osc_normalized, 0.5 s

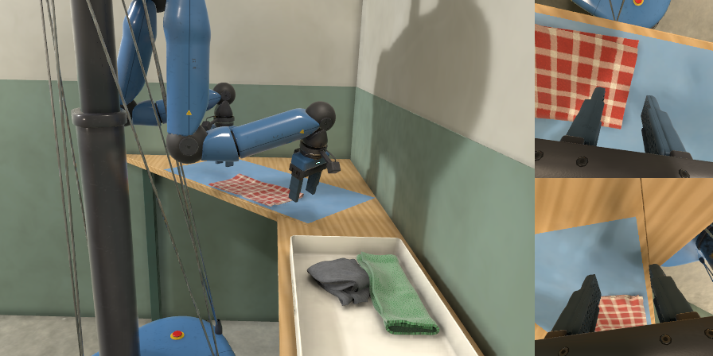R 361 -206 873, 0 31 -95, -94 -31 -11, 57. L 275 183 873, 0 0 -100, -35 94 0, 43. Base. Camera -202 -1193 1241, 40 87 -28, 91 -42 2

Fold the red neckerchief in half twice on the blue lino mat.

[0.000, 0.000, 0.000, 0.000, 0.000, 0.000, -0.21, 0.006, -0.009, -0.197, -0.142, -0.056, 0.002, -0.09, 0.000, 0.000, 0.000]
